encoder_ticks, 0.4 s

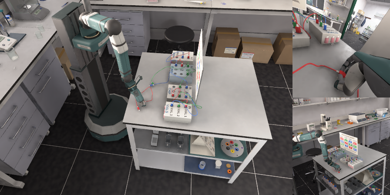R joints 25 70 106 -38 31, 555 -194 -4, 26 22 -94, 65 -76 0, 3, tips 18 32 106, 19 57 108, 7 43 72. Torso joints 822. Base. Camera 1007 -1030 1173, -30 58 -76, 91 41 -5
2328,2842,3259,1620,2404,3,18,32,106,19,57,108,7,43,72,822,0,0,2048

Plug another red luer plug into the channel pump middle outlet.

2327,2838,3255,1637,2380,1,18,33,105,18,55,107,7,43,71,822,0,0,2048
